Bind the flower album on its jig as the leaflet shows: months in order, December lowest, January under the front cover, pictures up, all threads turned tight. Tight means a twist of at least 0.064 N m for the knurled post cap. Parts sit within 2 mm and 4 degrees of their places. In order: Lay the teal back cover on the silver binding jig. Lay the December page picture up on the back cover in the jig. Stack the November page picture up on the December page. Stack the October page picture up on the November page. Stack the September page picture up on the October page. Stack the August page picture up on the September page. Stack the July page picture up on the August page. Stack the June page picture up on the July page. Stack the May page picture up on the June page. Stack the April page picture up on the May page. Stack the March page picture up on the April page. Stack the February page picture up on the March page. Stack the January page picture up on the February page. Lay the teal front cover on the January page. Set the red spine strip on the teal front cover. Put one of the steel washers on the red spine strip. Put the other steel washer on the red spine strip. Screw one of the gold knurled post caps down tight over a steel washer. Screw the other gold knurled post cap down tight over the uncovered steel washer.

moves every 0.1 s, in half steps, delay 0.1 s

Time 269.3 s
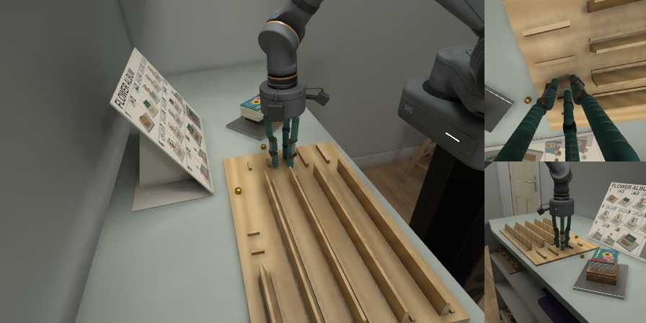C536 R517613402500600500563500423029e555496383

R504502485
R504502485
R503502490
hold
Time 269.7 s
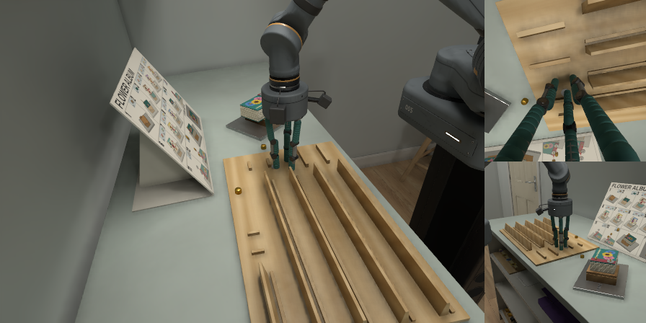C536 R517613400500600500563500422029e555496381

hold
hold
R496490501500494500500
R492478499500484500500
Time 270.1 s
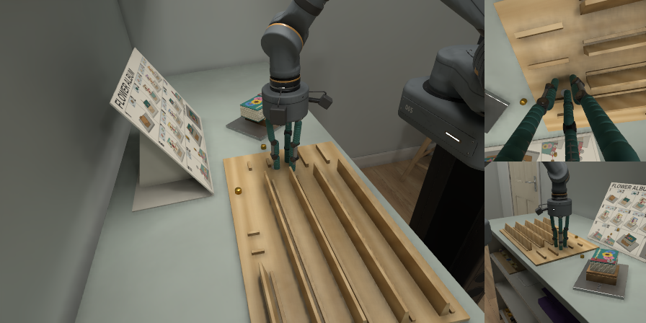C536 R517612399500600500564500424029e556496381

R482474500500466500500
R476478503500452498500e492504499
R476486503500454498500
R484490500500466500500
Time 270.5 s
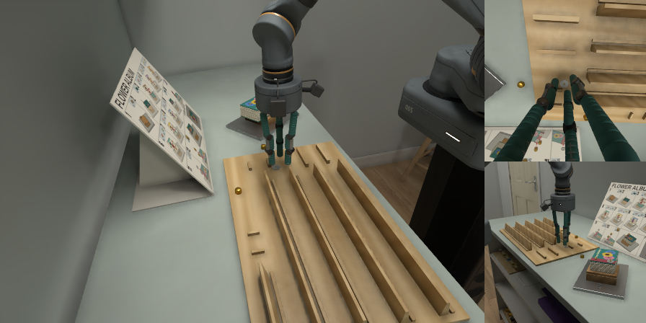C536 R513608399500600500582500443029e555495380

R490494501500482502500
hold
R500500500500500500500
hold
hold
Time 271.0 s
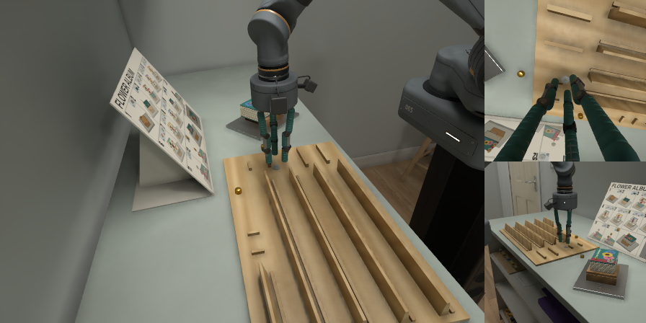C536 R512607399500600500588500453029e554495380

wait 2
R500512500
R500524500
R500526500
R498520500
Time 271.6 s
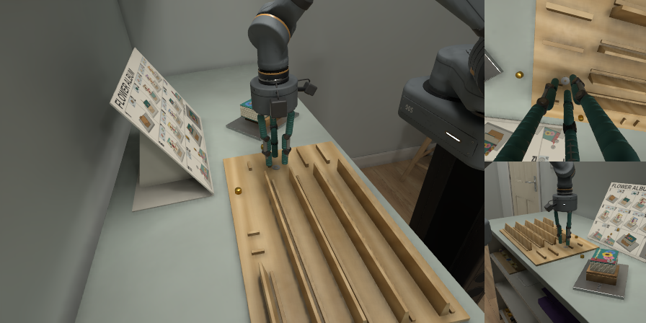C536 R512609399500600500588500453029e553496381

R500516500
R500514500
R500508500
hold
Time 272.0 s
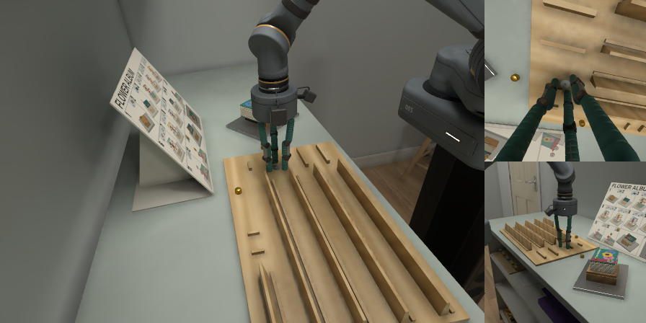C536 R512613399500600500588500453029e552498381

R500504500500500500490
R500504500500500500490
R500504500500500500490
R498502500500500500475
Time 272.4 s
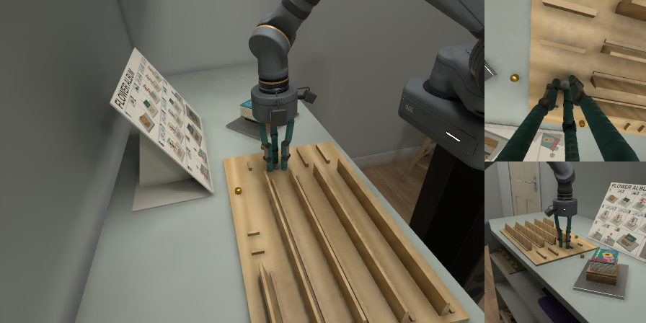C536 R512613399500600500588500453020e552498381

R498502500
hold
hold
hold
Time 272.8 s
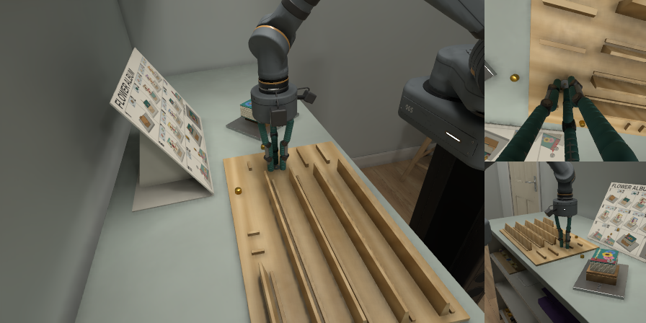C536 R512613399500600500588500453019e552498381

hold
hold
R500480500
R500456500
R500426502
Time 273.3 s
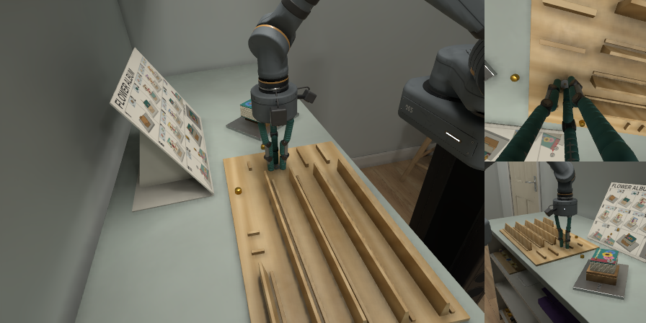C536 R511610399500600500588500453019e553496381

R501408510500504500500
R503410540500512498500
R506426574498522498500
R508456604498530498500
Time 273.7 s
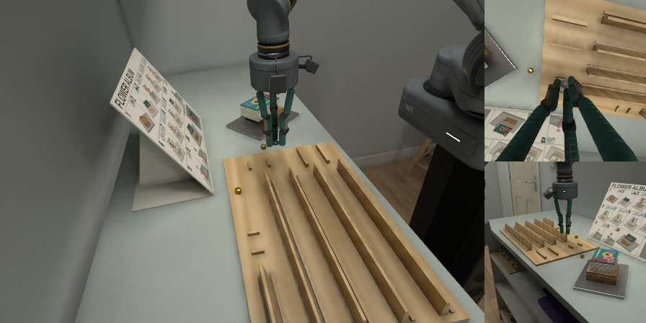C536 R512594403499600501586501449019e558489380

R508480620500534498500
R509490624500534500500e483516569
R509492624500534500500
R510492622502536500500
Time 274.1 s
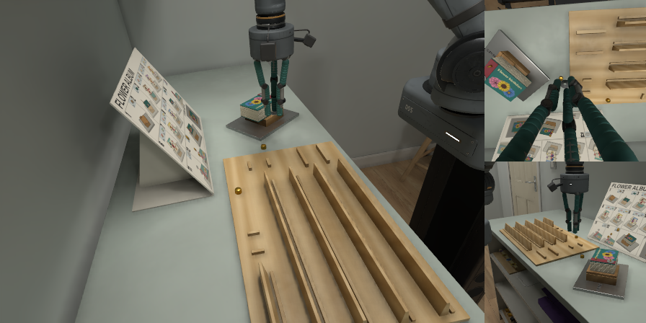C536 R514587427500600499572499431019e556489393

R510492622502536500500
R510492620502534502500
R509492612502532502500
R506494592502526502500
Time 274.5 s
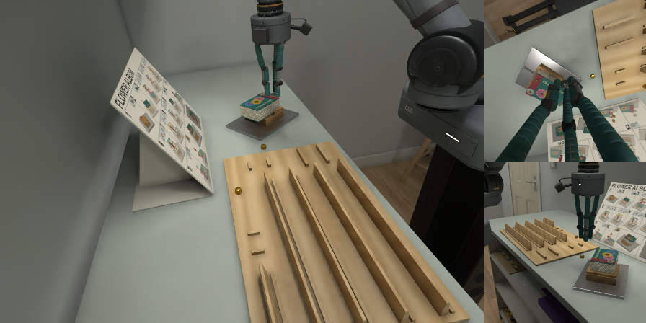C536 R516585454500600499551499414019e552493410

R503498568500520500500
R503510538
R502518514502504502500
R500514500
